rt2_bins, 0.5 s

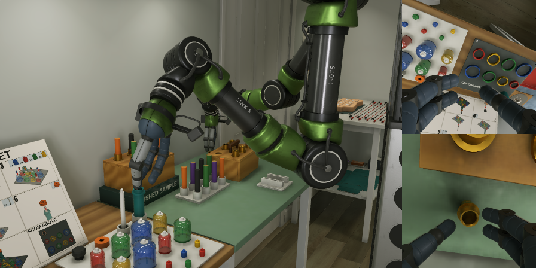R 587 -480 71, -2 10 -100, -15 98 10, 32, tips 0 -25 145, 12 24 147, -12 24 147. L 362 449 285, 27 8 -96, -10 99 5, 25, tips 0 21 145, 12 -21 146, -12 -20 146. Base. Camera -18 1077 554, 37 -89 -25, -92 -39 0

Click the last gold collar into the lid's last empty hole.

0 128 128 114 128 128 128 228 128 134 127 128 123 127 128 122 127 128 128 128 128 128 128 205 128 128 128 128 128 128 128 128 128 128 128 128
